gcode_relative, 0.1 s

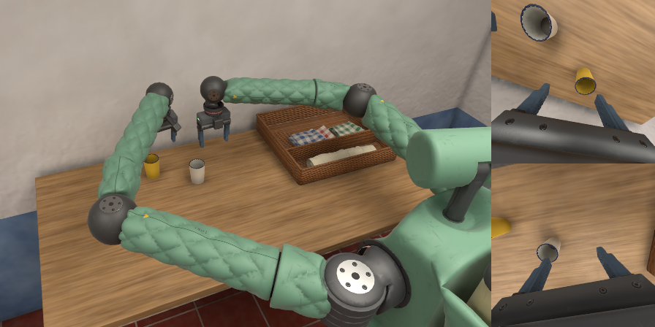R 858 179 156, 0 1 -100, -3 -100 -1, 86. L 933 353 159, 18 1 -98, -6 100 0, 86. Base. Camera -225 696 1019, 67 -40 -63, -49 -87 4

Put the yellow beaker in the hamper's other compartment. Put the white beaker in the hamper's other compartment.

T1 G91 G1 X-1.1 Y11.3 Z-3.2 A-0.1 B0.1 C0.5 S86.1
T2 G91 G1 X3.5 Y7.7 Z-3.0
